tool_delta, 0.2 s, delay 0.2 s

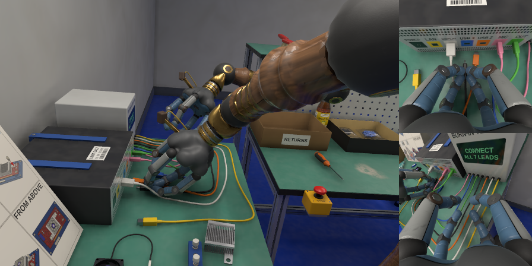R -45 394 927, -55 56 -62, 11 78 61, 36, tips 0 -28 179, 28 0 179, 0 27 179, -27 0 179. L -78 432 665, -66 75 0, -53 -46 71, 10, tips 0 15 178, 15 0 179, 2 -14 178, -15 1 178. Camera 454, 3 39 92, 100 -8 0

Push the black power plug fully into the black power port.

R500500501t500500500i500500500m500500500r500500500 L500499503500500500496t500498501i498500500m498501501r502499501
